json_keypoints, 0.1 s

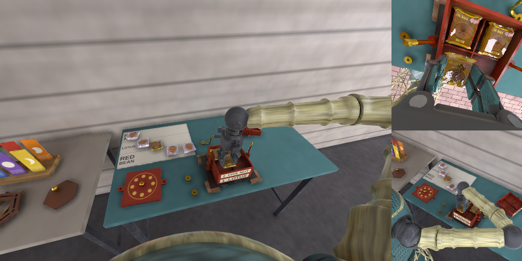R 530 -233 145, 1 0 -100, 6 -100 0, 51. Base. Head -10 41. Camera 132 -15 695, 74 -13 -66, -17 -98 0
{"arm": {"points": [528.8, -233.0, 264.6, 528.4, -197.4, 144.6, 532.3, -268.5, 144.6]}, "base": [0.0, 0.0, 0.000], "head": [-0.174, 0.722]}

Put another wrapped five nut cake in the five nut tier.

{"arm": {"points": [528.2, -233.0, 259.2, 527.0, -198.3, 139.2, 530.8, -267.8, 139.2]}, "head": [-0.171, 0.722]}
